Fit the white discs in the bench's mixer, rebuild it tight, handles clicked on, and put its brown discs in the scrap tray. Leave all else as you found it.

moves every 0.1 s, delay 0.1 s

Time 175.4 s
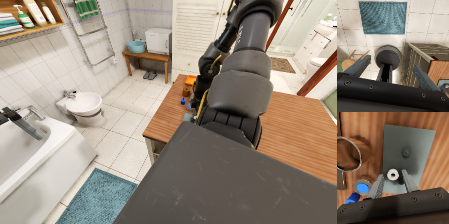C546 R538634366500600500503500400046e560505363 L411569280500600500551500586110e427475216 E441546

hold
R500499499
hold
R500500500500500501460
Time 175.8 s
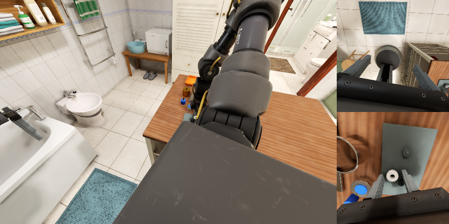C546 R538634367500600500503500400046e560505364 L411569280500600500551500586110e427475216 E441546

R500500500500500500460
R500500499500500500460
R500500500500499500465
R500500500
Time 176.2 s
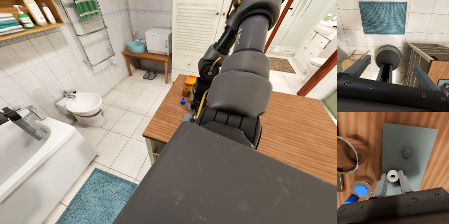C546 R538634367500600500504500400029e560505364 L411569280500600500551500586110e427475216 E441546

R500500500500500500500
R501492503500501500500
R503479508500502500500e495478487
R506468518500504500500e495469479
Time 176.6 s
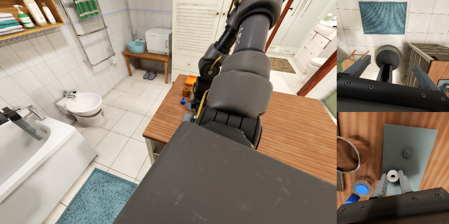C546 R539631368500600500503500400029e559502361 L411569280500600500551500586110e427475216 E441546

R510463530500505500500e497470477
R515465540500505500500e500477480
R517469547500505500500e499485487
R519475551500505500500
